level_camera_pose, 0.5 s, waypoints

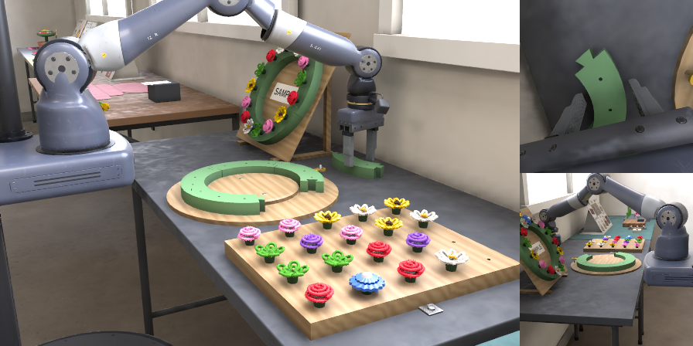R 226 360 1300, -1 100 0, -77 -1 -63, 65. Base. Camera 396, -1 29 96, 100 2 0
R556590575499600500423499437065 B500500500

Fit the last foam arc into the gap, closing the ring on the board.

R556593575500600500422500437047
